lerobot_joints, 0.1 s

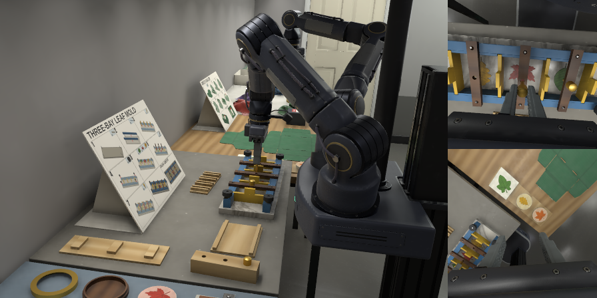R joints -57 -37 -67 87 -55 99 25, 242 -562 312, 0 0 -100, -71 -71 0, 57. L joints -38 62 27 92 -43 56 -94, 309 -177 106, 0 0 -100, 3 100 0, 17. Torso joints 589. Base. Camera 187 1147 570, 16 -94 -31, -98 -18 3
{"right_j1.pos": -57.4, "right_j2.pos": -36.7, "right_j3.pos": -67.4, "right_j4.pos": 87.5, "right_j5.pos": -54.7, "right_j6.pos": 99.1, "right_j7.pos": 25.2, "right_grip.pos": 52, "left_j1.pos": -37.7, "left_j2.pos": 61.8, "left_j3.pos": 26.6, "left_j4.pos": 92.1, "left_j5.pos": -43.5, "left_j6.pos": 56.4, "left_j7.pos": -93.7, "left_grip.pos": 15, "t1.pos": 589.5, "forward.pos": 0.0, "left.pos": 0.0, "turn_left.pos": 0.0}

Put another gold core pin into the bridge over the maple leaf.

{"right_j1.pos": -57.4, "right_j2.pos": -36.7, "right_j3.pos": -67.4, "right_j4.pos": 87.5, "right_j5.pos": -54.8, "right_j6.pos": 99.1, "right_j7.pos": 25.2, "right_grip.pos": 52, "left_j1.pos": -37.5, "left_j2.pos": 61.9, "left_j3.pos": 26.6, "left_j4.pos": 92.3, "left_j5.pos": -43.5, "left_j6.pos": 56.0, "left_j7.pos": -93.7, "left_grip.pos": 0, "t1.pos": 589.5, "forward.pos": 0.0, "left.pos": 0.0, "turn_left.pos": 0.0}
